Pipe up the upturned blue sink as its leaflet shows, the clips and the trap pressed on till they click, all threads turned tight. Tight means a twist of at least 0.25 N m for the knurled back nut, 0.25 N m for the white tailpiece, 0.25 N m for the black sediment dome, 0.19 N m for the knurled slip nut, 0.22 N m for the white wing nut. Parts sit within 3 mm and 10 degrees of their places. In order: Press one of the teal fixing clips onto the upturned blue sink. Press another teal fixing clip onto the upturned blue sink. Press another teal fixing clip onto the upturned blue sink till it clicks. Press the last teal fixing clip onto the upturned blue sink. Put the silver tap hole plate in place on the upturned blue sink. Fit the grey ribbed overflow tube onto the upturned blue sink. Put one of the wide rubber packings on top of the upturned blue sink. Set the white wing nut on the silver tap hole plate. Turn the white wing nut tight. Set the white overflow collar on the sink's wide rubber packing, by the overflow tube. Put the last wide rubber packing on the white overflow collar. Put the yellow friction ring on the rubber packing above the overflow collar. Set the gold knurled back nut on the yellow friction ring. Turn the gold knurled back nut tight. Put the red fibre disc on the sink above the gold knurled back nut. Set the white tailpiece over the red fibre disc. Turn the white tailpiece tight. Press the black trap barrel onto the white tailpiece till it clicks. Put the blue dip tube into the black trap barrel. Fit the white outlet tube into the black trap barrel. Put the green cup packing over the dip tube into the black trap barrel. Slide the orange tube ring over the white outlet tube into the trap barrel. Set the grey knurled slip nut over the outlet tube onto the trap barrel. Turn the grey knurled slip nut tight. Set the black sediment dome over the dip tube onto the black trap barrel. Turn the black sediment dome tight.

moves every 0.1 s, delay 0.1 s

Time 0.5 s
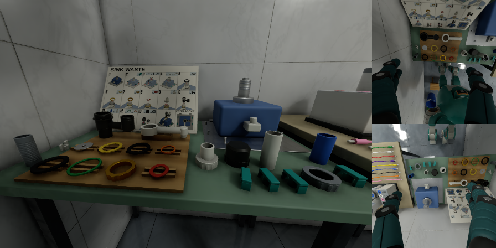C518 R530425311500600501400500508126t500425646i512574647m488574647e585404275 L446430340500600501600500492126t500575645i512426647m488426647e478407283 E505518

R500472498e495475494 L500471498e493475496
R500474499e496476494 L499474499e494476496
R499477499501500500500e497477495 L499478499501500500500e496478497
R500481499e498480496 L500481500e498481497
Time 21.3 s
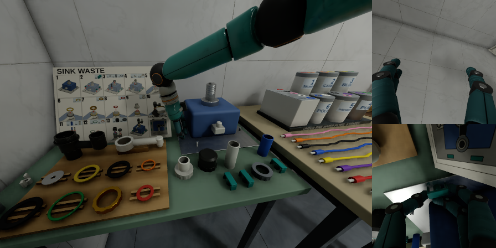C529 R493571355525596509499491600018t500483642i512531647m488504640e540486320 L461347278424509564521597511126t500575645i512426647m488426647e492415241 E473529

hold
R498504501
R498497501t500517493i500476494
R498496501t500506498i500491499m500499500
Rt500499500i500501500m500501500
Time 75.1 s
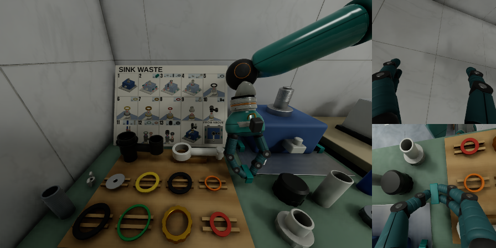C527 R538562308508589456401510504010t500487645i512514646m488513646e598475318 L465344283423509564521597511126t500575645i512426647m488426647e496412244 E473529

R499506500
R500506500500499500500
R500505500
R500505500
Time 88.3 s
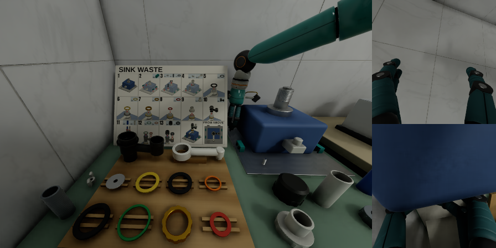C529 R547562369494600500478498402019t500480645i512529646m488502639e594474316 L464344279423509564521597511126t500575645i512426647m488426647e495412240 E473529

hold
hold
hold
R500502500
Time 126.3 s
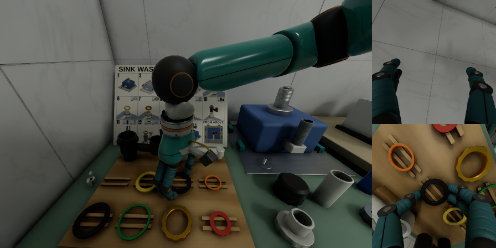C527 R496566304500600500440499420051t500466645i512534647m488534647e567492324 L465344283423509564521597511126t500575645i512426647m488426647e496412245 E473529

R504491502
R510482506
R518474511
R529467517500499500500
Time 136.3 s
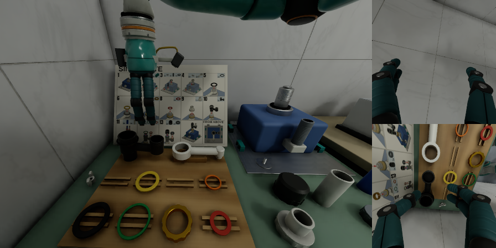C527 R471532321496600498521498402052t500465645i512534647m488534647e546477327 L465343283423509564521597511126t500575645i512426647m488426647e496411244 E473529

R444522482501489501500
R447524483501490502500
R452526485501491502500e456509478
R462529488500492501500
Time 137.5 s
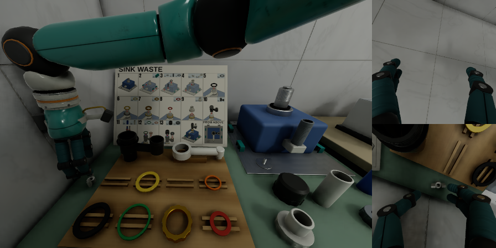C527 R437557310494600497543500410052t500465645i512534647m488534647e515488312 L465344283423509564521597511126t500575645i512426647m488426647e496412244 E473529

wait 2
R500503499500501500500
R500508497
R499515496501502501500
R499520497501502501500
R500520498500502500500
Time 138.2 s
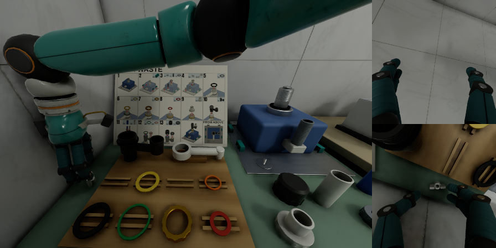C527 R437562308493600498541501409052t500465645i512534647m488534647e515491310 L465344283423509564521597511126t500575645i512426647m488426647e496412245 E473529

R500518498
R500513499
R500507501
hold
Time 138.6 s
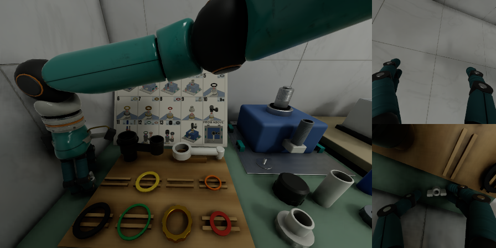C527 R437568308494600497539500408052t500465645i512534647m488534647e514494309 L465344283423509564521597511126t500575645i512426647m488426647e496412244 E473529

R500501500
hold
Rt500505500i500495500m500495500
hold
Rt500505500m500495500
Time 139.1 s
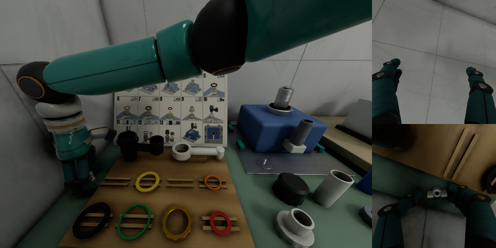C527 R437568308494600497539500408046t500469645i512533646m488531647e514494308 L465344283423509564521597511126t500575645i512426647m488426647e496412245 E473529

Rt500505500i500495500m500495500
Rt500505500i500495500m500495500
Rt500505500m500495500
Rt500505500i500495500m500495500
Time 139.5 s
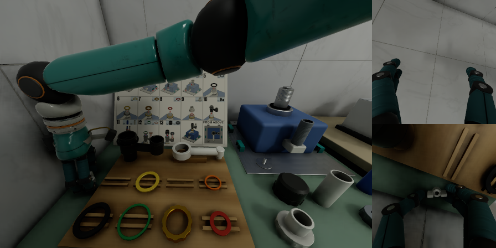C527 R437568308494600497539500408036t500474645i512529646m488525647e514494309 L465344283423509564521597511126t500575645i512426647m488426647e496412245 E473529

Rt500505500m500495500
Rt500504500i500495500m500495500
Rt500504500i500495500m500495500
Rt500504500m500495500
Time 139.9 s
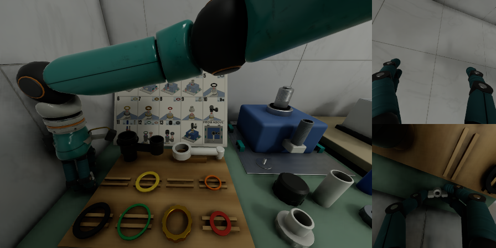C527 R437568308494600497539500408025t500480645i512525646m488519647e514494309 L465344283423509564521597511126t500575645i512426647m488426647e496412245 E473529

Rt500504500i500496500m500495500
Rt500499500i500496500m500499499
Rt500499500i500496500m500500499
Ri500496501
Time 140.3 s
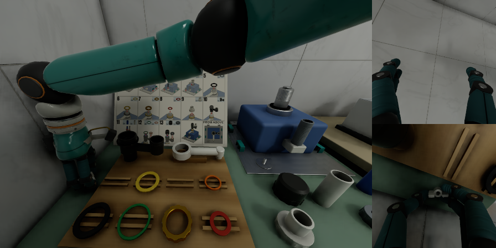C527 R437568308494600497539500408022t500480646i512521646m488518647e514494309 L465344283423509564521597511126t500575645i512426647m488426647e496412245 E473529

Ri500496501
Ri500496500
Ri500494500
Rt500501500i500499500
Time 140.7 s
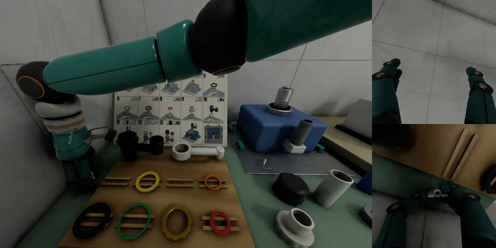C527 R437568308494600497539500408021t500480646i512518647m488518646e514494309 L465344283423509564521597511126t500575645i512426647m488426647e496412245 E473529

Rt500506498i500496499m500496499
Rt500511496i500493497m500493498
Rt500514495i500490496m500491497
Rt500512495m500491497
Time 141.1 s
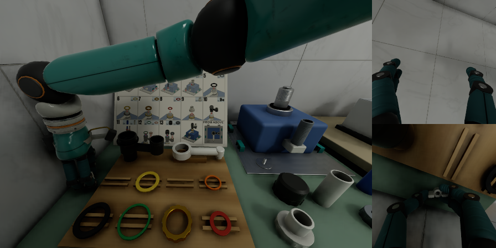C527 R437568308494600497539500408018t500482645i512517646m488517646e514494309 L465344283423509564521597511126t500575645i512426647m488426647e496412245 E473529

Ri500490497m500491497
Rt500511496
hold
hold
R500497500
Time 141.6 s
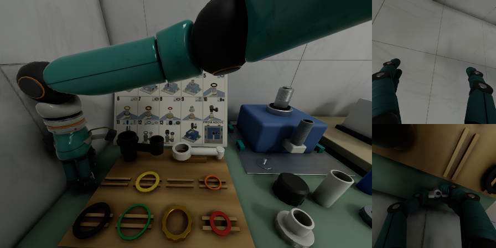C527 R437568308494600497539500408017t500483645i512517646m488517646e514494309 L465344283423509564521597511126t500575645i512426647m488426647e496412245 E473529

R500492500
R502481501500502500500
R506472502500505500500
R514463505500510500500e516480518
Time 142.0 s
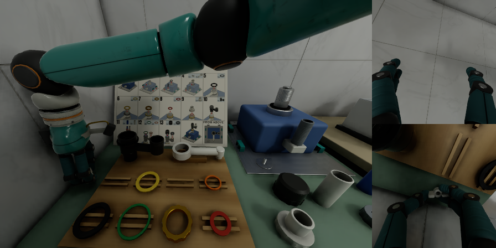C527 R438561308493600498536500407017t500483645i512517646m488517646e517491311 L465344283423509564521597511126t500575645i512426647m488426647e496412244 E473529

R522459508499516499500
R530457511499522499500
R537460512499526499500
R542467514499528498500
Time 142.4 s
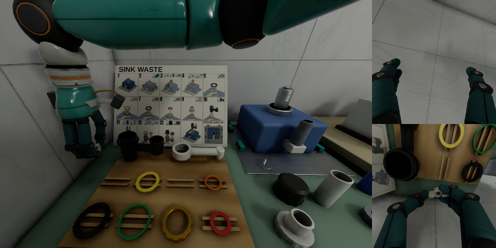C527 R451543313494600499506499400017t500483645i512517646m488517646e530483321 L465344283423509564521597511126t500575645i512426647m488426647e496412245 E473529

R544477515499529498500
R548490517499529499500
R551500518499529499500
R553508519499529499500e551501506
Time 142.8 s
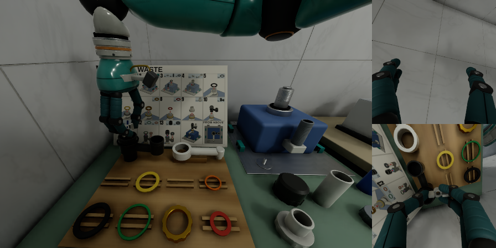C527 R472537320495600500463498407017t500483645i512517646m488517646e550481327 L465344283423509564521597511126t500575645i512426647m488426647e496412245 E473529

R554512519499529499500
R555514519499529499500
R554512519500528499500
R549511517500526499500
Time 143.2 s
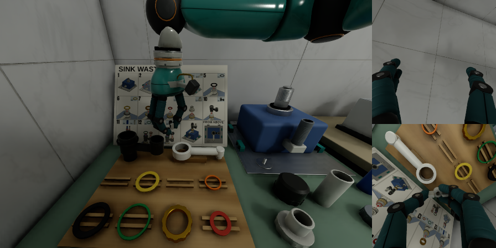C527 R495542329496600501427498431017t500483645i512517646m488517646e573481326 L465344283423509564521597511126t500575645i512426647m488426647e496412244 E473529

R542510515500523499500
R530507511500516499500
R518504507500510499500
R508502503
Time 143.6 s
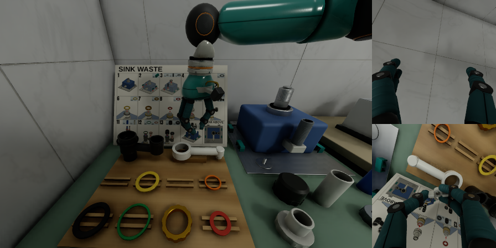C527 R509545334498600502412499452017t500483645i512517646m488517646e585481323 L465344283423509564521597511126t500575645i512426647m488426647e496412244 E473529

R503501501500501500500
hold
hold
B499500500
B491500500
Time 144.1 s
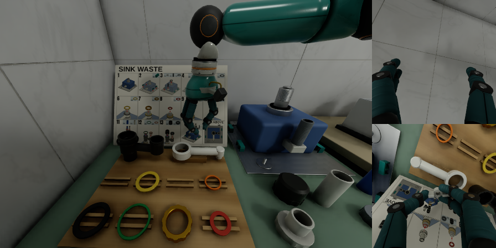C527 R510546334498600502412499453017t500483645i512517646m488517646e586481323 L465344283423509564521597511126t500575645i512426647m488426647e496412244 E473529

B476500500
R501499497 B461500499
B451500499
B449500499
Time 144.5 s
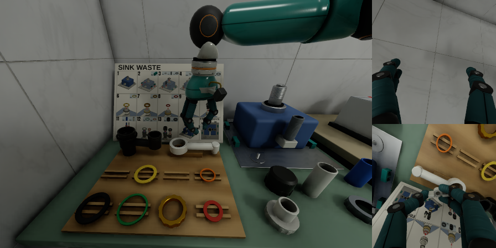C529 R512546324498600502411499454017t500483645i512517646m488517646e589481309 L466344274424509564521597510126t500575645i512426647m488426647e499412231 E473529

B454500499
B465500499
B481500500
hold
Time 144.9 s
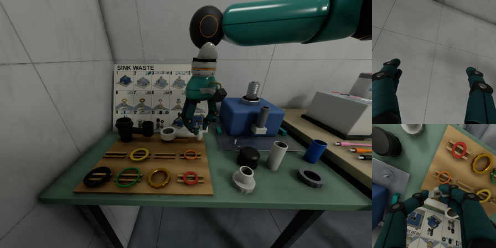C528 R510545328497600502411499454017t500483645i512517646m488517646e585480316 L465343277424509564520597511126t500575645i512426647m488426647e496411238 E473529

hold
Rm500490496
hold
hold
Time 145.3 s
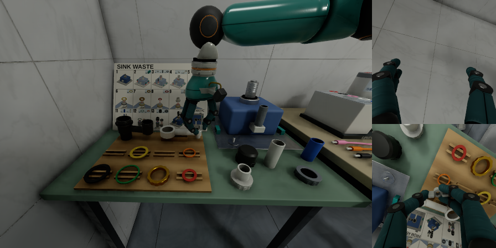C528 R511545327498600502412499453017t500482645i512517646m488516646e587480316 L466343277423510563521597510126t500575645i512426647m488426647e498411237 E473529

hold
hold
hold
hold
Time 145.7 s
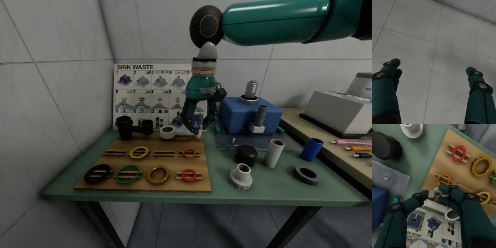C528 R511545327498600502412499453017t500482645i512517646m488516646e587480317 L466343276423509563520597511126t500575645i512426647m488426647e498411237 E473529

hold
R507502502500504500500
R515505506500509500500
R527509511500516500500
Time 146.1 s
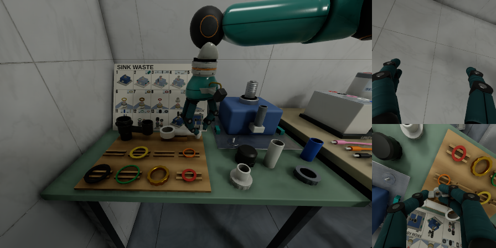C528 R513546328498600502410499456017t500482645i512517646m488516646e589480316 L466343276423509563520597511126t500575645i512426647m488426647e498411237 E473529

R538513515500522500500
R547515518501528500500
R551517519501531500500
R549516518501529500500
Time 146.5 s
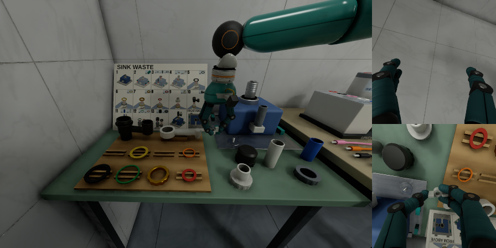C528 R530552335499600503400499491017t500482645i512517646m488516646e603478310 L466343276423509563520597511126t500575645i512426647m488426647e498411237 E473529

R543514516501525500500
R531510512501519500500
R519506508500512500500
R509503503500506500500
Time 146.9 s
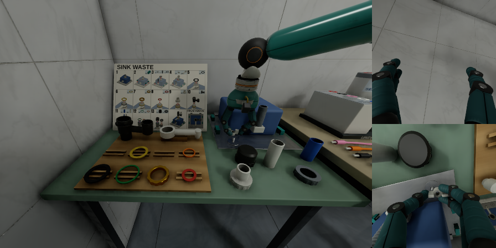C528 R546557341499600504403499524017t500482645i512517646m488516646e610476305 L466343276423509563520597511126t500575645i512426647m488426647e498411237 E473529

hold
R500500500
hold
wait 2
R500502501499500501500
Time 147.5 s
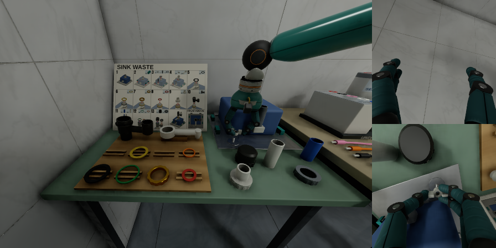C528 R548558342500600504404499528017t500482645i512517646m488516646e611476305 L466343276423509563520597511126t500575645i512426647m488426647e498411237 E473529

R500504502498500502500
R500506503497500503500
R500506502
R500506500
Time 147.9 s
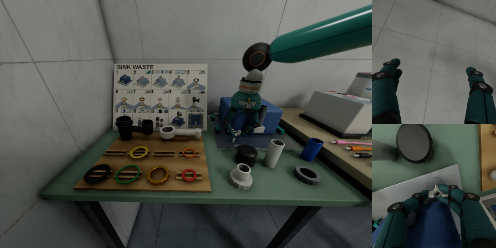C528 R548559343497600501404496528017t500482645i512517646m488516646e610477305 L466343276423509563520597511126t500575645i512426647m488426647e498411237 E473529

R500505500
R500504500
R500505500
R500506500
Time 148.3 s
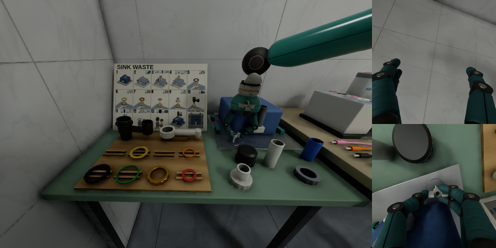C528 R548562343496600501404496528017t500482645i512517646m488516646e610478305 L466343276423509563520597511126t500575645i512426647m488426647e498411237 E473529

R500505500
R500505500
R500506500
R500506500
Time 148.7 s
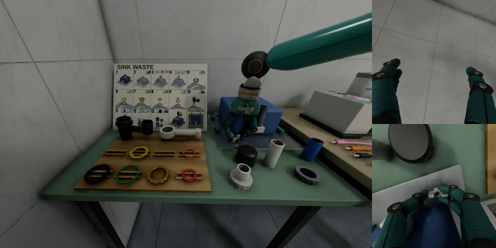C528 R548564343496600501404496528017t500482645i512517646m488516646e610480305 L466343276423509563520597511126t500575645i512426647m488426647e498411237 E473529

R500505500
hold
R500500500
hold
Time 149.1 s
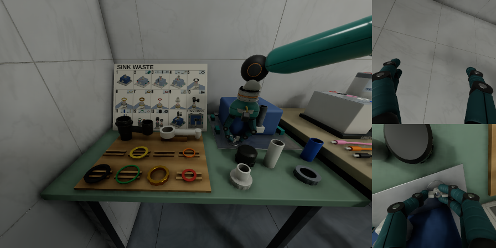C528 R548565343497600501404496528017t500482645i512517646m488516646e609480305 L466343276423509563520597511126t500575645i512426647m488426647e498411237 E473529

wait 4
Rt500510496i500492497m500492497
Rt500505499i500496499m500496499
Rt500499500i500501500m500501500
Rt500498500i500502500m500502500
Rt500497500i500503500m500503500
Rt500497500i500504500m500504500
Rt500491500i500511500m500510500
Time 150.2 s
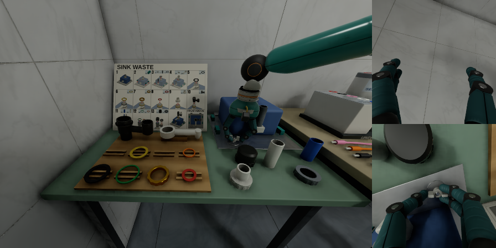C528 R548565343496600501404496528023t500479645i512519646m488519646e609480305 L466343276423509563520597511126t500575645i512426647m488426647e498411237 E473529

Rt500490500i500511500m500511500
Ri500508500
Rm500504501
hold
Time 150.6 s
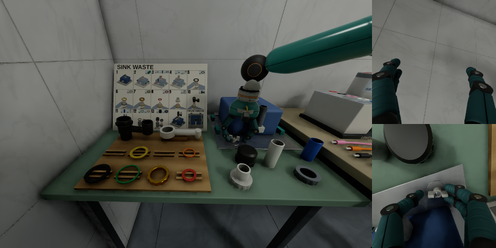C528 R548565343496600501404496528044t500469645i512530647m488530646e609480305 L466343276423509563520597511126t500575645i512426647m488426647e498411237 E473529

R500497500500499499500
R499492501499500497500
R497492508499500497500
R492496517
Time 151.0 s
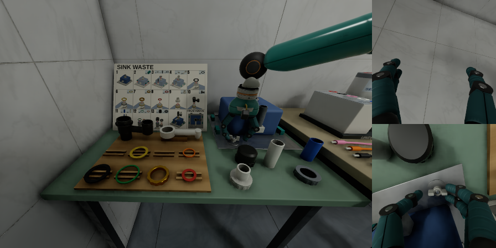C528 R547563344499600500404499527045t500469645i512531647m488530647e608480306 L466343276423509563520597511126t500575645i512426647m488426647e498411237 E473529

R488500517
R484500511
R488500501
R497500492
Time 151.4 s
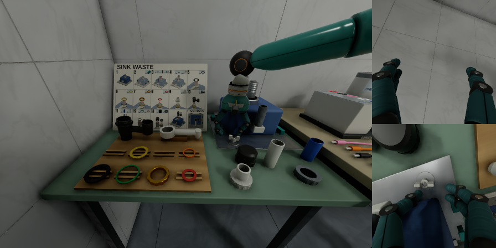C528 R542563348500600500404500527045t500469645i512531647m488530647e602483309 L466343276423509563520597511126t500575645i512426647m488426647e498411237 E473529

R502500488
R501500488
R497501487
R493501488
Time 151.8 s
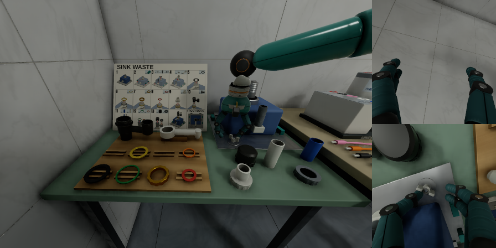C528 R542563344500600500404500527045t500469645i512531647m488530647e604482308 L466343276423509563520597511126t500575645i512426647m488426647e498411237 E473529

R490500491t500499500
R487500494
R486500498
R486500502t500503500
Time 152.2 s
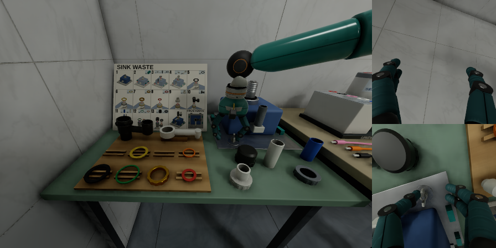C528 R538563341500600500404500527049t500465646i512531647m488530647e602484309 L466343276423509563520597511126t500575645i512426647m488426647e498411237 E473529

R488500506t500505500
R490500509
R493500512t500507499
R497500515t500508499
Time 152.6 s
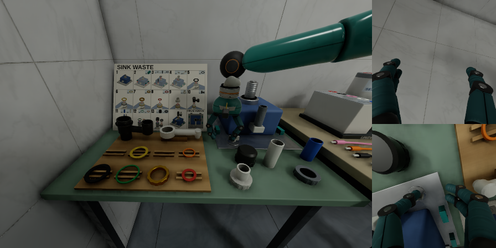C528 R534563344500600499404500528047t500467646i512531647m488530647e598486311 L466343276423509563520597511126t500575645i512426647m488426647e498411237 E473529

R503500514
R507500512
R509500509
R511501505t500499500
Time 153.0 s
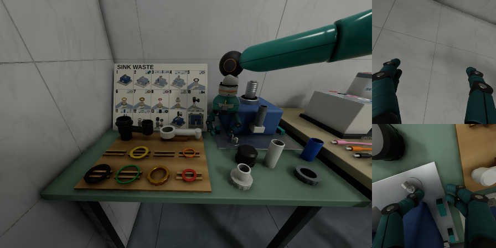C528 R536563349500600500404500527040t500473645i512531647m488530647e598485311 L466343276423509563520597511126t500575645i512426647m488426647e498411237 E473529

R513501501t500497500
R513501498
R511501494t500494501
R509501491t500493501
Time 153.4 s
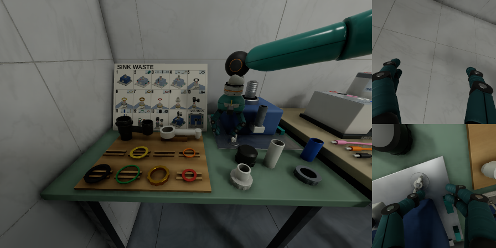C528 R541563349500600500404500527040t500474644i512531647m488530647e601484309 L466343276423509563520597511126t500575645i512426647m488426647e498411237 E473529

R506501488t500492501
R502501486t500492501
R498501486
R494501487t500495501
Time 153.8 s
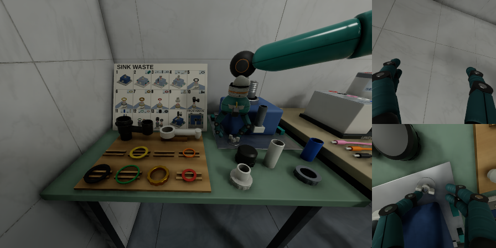C528 R542563344500600500404500527047t500466645i512531647m488530647e604483308 L466343276423509563520597511126t500575645i512426647m488426647e498411237 E473529

R491501489t500498501
R488501492
R486500496t500502500
R486500500t500504500
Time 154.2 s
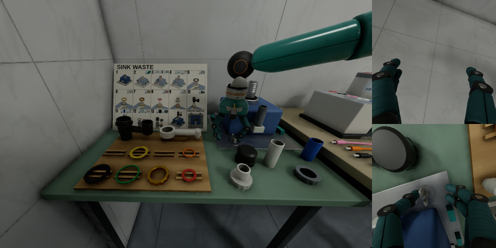C528 R538563342500600500404500527051t500462646i512531647m488530647e602484308 L467343276423509563520597511126t500575645i512426647m488426647e498411237 E473529

R487500504t500506499
R488500507t500507499
R491500510t500508499
R494500514t500510499e492499505
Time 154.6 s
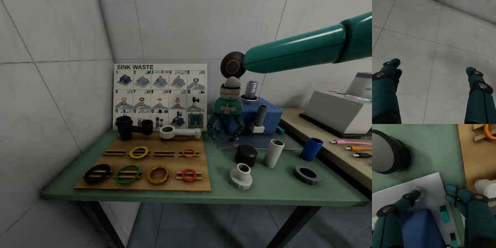C528 R535564343501600498404501528053t500461646i512531647m488530647e599486310 L466343276423509563520597511126t500575645i512426647m488426647e498411237 E473529

R499499518t500512498
R504499521t500514498
R509501514t500506499
R511501506t500501500
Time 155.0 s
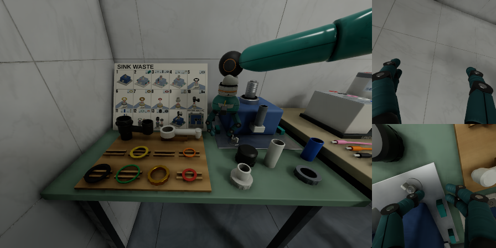C528 R536563349500600499404500528039t500475644i512531647m488530647e598485311 L466343276423509563521597511126t500575645i512426647m488426647e498411237 E473529

R508500502t500497501
Rt500496501
R501501500t500494501
Rt500493501
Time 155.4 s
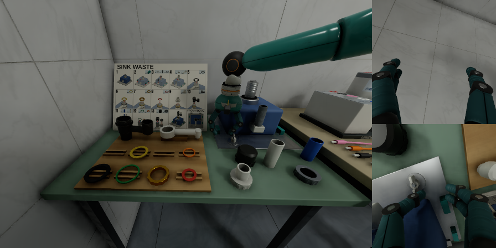C528 R538563350500600500404500527039t500474645i512531647m488530647e599484311 L466343276423509563520597511126t500575645i512426647m488426647e498411237 E473529

Rt500493501
Rt500493501
R504500498t500494501
R508500497t500494501
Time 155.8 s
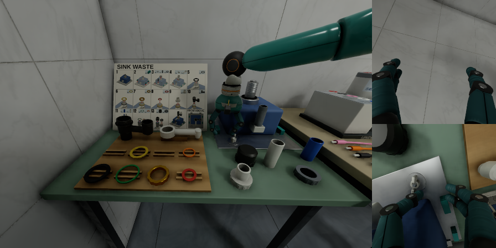C528 R538563350500600500404500527044t500470645i512531647m488530647e599484310 L466343276423509563520597511126t500575645i512426647m488426647e498411237 E473529

R510501494
R511501492
R508501489
R503500487t500495501
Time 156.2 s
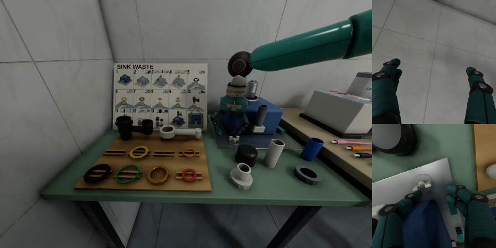C528 R542563347500600500404500527046t500468645i512531647m488530647e603483308 L467343276423509563520597511126t500575645i512426647m488426647e498411237 E473529

R498500487t500496501
R495500488
R492500491t500499500
R489500493t500502500
